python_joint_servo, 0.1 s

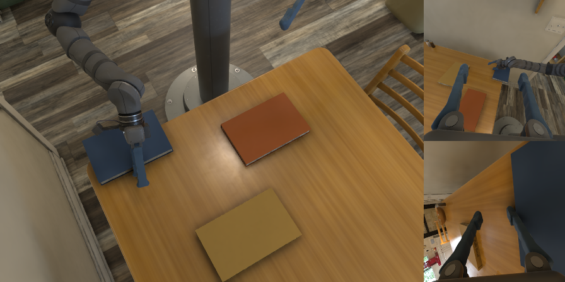R joints 13 42 -26 106 34 -73 138, 604 -354 790, 70 -11 -70, -71 -19 -68, 61. L joints 51 43 -30 140 -127 78 -6, 428 26 1182, 39 -83 -40, -90 -43 0, 124. Camera 994 -210 1806, -40 7 -91, 24 97 -3
right.servo_j([0.230, 0.740, -0.461, 1.853, 0.592, -1.277, 2.410])
right.gripper.move(0.061)
left.servo_j([0.896, 0.751, -0.521, 2.450, -2.216, 1.367, -0.102])
left.gripper.move(0.124)

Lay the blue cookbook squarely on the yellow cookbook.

right.servo_j([0.216, 0.746, -0.451, 1.869, 0.580, -1.271, 2.421])
right.gripper.move(0.062)
left.servo_j([0.897, 0.751, -0.522, 2.450, -2.217, 1.368, -0.100])
